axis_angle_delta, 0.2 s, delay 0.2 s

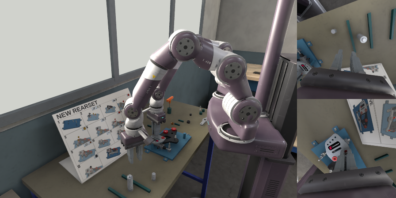R 400 34 74, 0 0 -100, 77 -64 0, 9. L 433 277 101, 0 0 -100, 73 68 0, 27. Base. Camera 228 864 623, 23 -89 -39, -97 -25 0

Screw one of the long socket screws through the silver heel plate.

right position: 0.0 0.0 0.0; rotation: -0.02 0.02 -1.00 2.6; gripper: 1.9
left position: 0.0 0.0 0.0
